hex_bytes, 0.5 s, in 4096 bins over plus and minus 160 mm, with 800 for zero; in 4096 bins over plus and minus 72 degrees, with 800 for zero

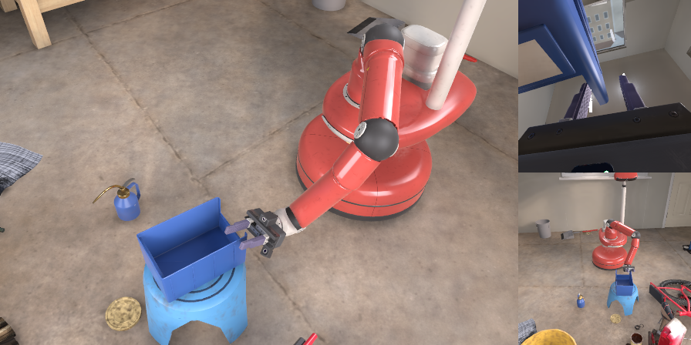R -26 916 645, -70 -41 -59, 64 0 -77, 48. Camera 1252, 2 73 69, 100 -3 0

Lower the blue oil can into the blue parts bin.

58A4558927ED8A17FF7F4
